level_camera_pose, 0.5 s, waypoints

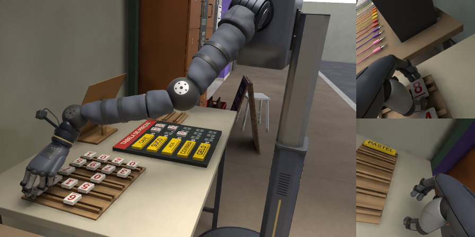R 93 365 1591, -20 97 -14, -85 -10 52, 43, tips 15 18 125, 24 75 126, 6 76 125, -10 40 66, -22 39 59. L -362 466 714, -21 98 7, 31 0 95, 42, tips 15 -18 125, 24 -75 125, 6 -75 125, -10 -40 66, -21 -39 59. Base. Camera 1344, 2 32 95, 100 -6 0
R523591648480597486415490552043t500500500i500500500m500500500r500500500l500500500 L409616429479598507531500595042t500500500i500500500m500500500r500500500l500500500 B500500500

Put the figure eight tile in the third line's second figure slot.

Ri500499500 L409616429479598507531500595021t500496500i500506500m500505500r500500499l500500499
